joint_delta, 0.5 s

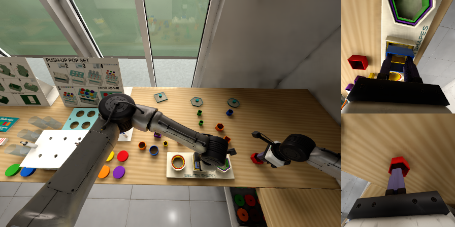R joints 100 79 -123 119 80 -69 -11, 387 -422 52, 0 0 -100, 79 -61 0, 0. L joints 86 -2 -102 106 83 -80 23, 339 -124 83, 0 0 -100, -100 -8 0, 31. Torso joints 310. Base. Camera 229 7 625, 54 5 -84, 10 -100 0

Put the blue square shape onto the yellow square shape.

R488490498489496514501500 L489498489495487507500503 B500500500
